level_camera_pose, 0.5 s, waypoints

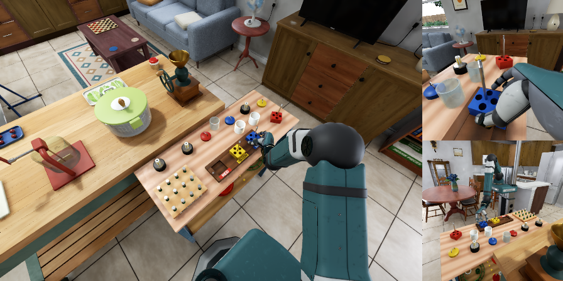R 224 758 506, -46 70 54, 74 -2 67, 40, tips 15 9 124, 15 85 125, 7 43 74. Base. Head 50 57. Camera 805, 0 84 54, 100 0 0
R556690377454570554574498567040t500500500i500500500m500500500 B500500500 E500500

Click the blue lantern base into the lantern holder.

R556692377453571553574499567038t500503500i500498500m500500499
